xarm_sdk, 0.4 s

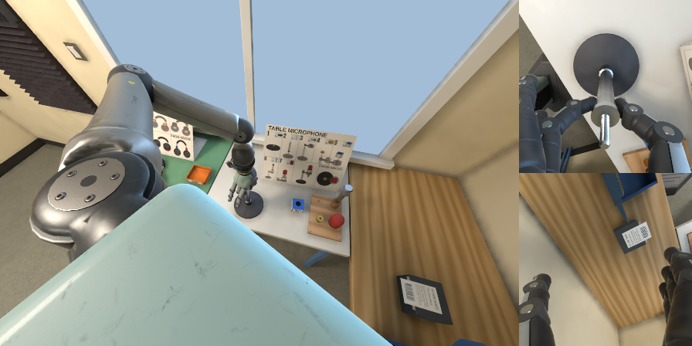R 408 -537 472, 0 0 -100, 0 100 0, 126, tips 0 -75 145, 23 74 147, 0 74 147, -23 74 147. L 369 316 154, -1 0 -100, 100 -8 -1, 16, tips 0 17 144, 23 -81 144, 0 -16 146, -23 -78 145. Base. Head 38 55. Camera 111 42 815, 45 36 -82, 62 -78 0
right.set_servo_cartesian([407.6, -536.6, 472.4, 179.8, 0.0, -180.0])
right.set_gripper_position(850)
right.move_thumb(0.0, -75.3, 145.1)
right.move_index(23.0, 73.6, 146.7)
right.move_middle(0.0, 73.6, 146.7)
right.move_ring(-23.0, 73.6, 146.7)
left.set_servo_cartesian([369.1, 315.8, 154.5, -179.4, 0.3, 85.6])
left.set_gripper_position(105)
left.move_thumb(0.0, 17.3, 143.9)
left.move_index(23.0, -81.5, 144.1)
left.move_middle(0.0, -16.0, 145.8)
left.move_ring(-23.0, -78.0, 144.7)
base.move(0.0, 0.0, 0.0)
head.move(38.3, 54.9)

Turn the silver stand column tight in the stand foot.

right.set_servo_cartesian([407.4, -535.7, 473.1, 179.8, -0.1, -180.0])
left.set_servo_cartesian([367.7, 319.8, 154.2, -179.6, 0.7, 34.9])
left.set_gripper_position(5)
left.move_thumb(0.0, 3.3, 137.9)
left.move_index(23.0, -81.2, 144.3)
left.move_middle(0.0, 6.7, 134.7)
left.move_ring(-23.0, -77.6, 144.5)
base.move(0.0, 0.2, 0.0)
head.move(38.1, 54.9)
